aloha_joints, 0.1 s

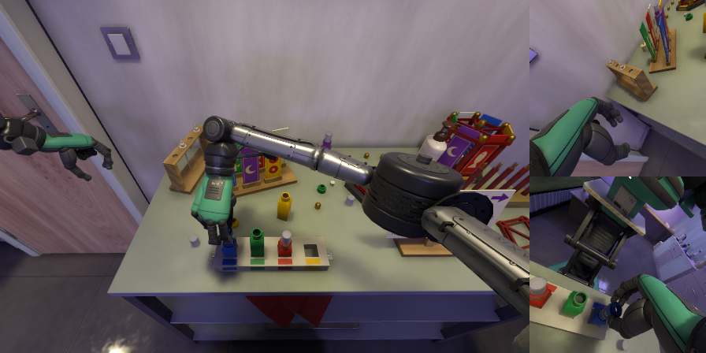R joints 76 1 -81 65 107 -100 -104, 377 88 934, 0 0 -100, -98 18 0, 21, tips 16 28 124, 24 63 125, 6 65 125, -10 43 56, -22 42 51. L joints 39 62 -21 75 85 -68 -37, 543 459 967, 1 0 -100, -86 50 -1, 38, tips 15 -20 125, 23 -74 125, 6 -73 125, -10 -40 66, -21 -39 60. Torso joints 303. Base. Head 0 40. Camera 114 0 1362, 72 0 -70, 0 -100 0
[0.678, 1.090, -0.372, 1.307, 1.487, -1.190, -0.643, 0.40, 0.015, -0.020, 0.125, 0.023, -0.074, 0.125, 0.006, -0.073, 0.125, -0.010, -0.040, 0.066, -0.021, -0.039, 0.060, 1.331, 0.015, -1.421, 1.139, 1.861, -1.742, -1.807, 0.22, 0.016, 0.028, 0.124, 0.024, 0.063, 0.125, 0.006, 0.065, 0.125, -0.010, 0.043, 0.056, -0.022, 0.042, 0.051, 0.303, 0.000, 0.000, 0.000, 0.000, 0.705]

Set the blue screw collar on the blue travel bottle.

[0.679, 1.091, -0.372, 1.308, 1.488, -1.190, -0.642, 0.39, 0.015, -0.021, 0.125, 0.023, -0.074, 0.125, 0.006, -0.073, 0.126, -0.010, -0.040, 0.066, -0.021, -0.039, 0.060, 1.335, 0.014, -1.445, 1.131, 1.872, -1.725, -1.819, 0.06, 0.018, 0.051, 0.116, 0.022, 0.052, 0.121, 0.006, 0.055, 0.121, -0.011, 0.042, 0.056, -0.022, 0.042, 0.051, 0.302, 0.000, 0.000, 0.000, -0.001, 0.705]
